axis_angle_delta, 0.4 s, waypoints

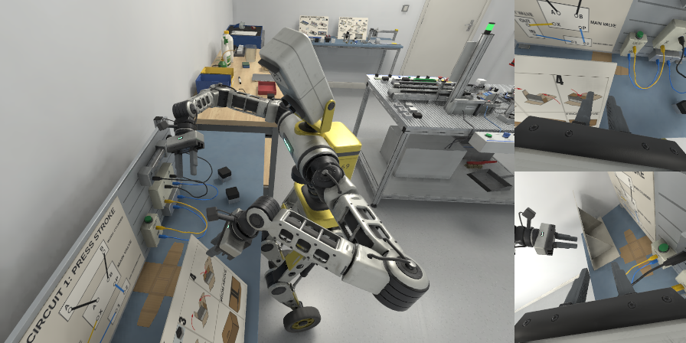R 455 67 326, 4 79 -61, 86 -34 -38, 40. L 393 297 248, 56 -24 -79, -40 -92 0, 24. Base. Camera 374 717 834, -17 -76 -62, -98 20 2

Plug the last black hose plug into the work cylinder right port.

right position: 0.9 11.4 -2.1; rotation: 0.44 0.59 0.67 8.0
left position: -2.7 7.3 -2.8; rotation: 0.02 -0.08 -1.00 5.1
base: 0.0 0.0 0.0
